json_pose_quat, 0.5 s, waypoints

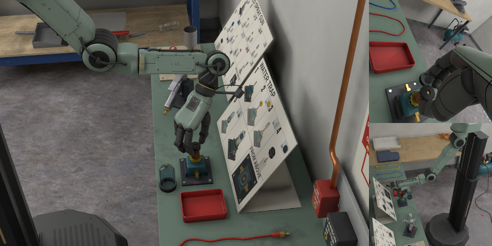R 537 -182 121, 0 0 -100, -84 -54 0, 39, tips 20 27 148, 30 85 150, 8 85 149, -13 48 79. Camera 261 -1350 1226, 16 75 -65, 97 -23 -3
{"arm": {"position": [0.537, -0.182, 0.121], "rotation": [0.002, -0.877, 0.481, -0.001], "gripper": 0.039, "thumb": [0.020, 0.027, 0.148], "index": [0.030, 0.085, 0.150], "middle": [0.008, 0.085, 0.149], "ring": [-0.013, 0.048, 0.079]}}

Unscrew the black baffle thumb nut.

{"arm": {"rotation": [0.002, -0.879, 0.476, 0.000], "gripper": 0.028, "thumb": [0.020, 0.033, 0.148], "index": [0.030, 0.080, 0.150], "middle": [0.008, 0.078, 0.149]}}
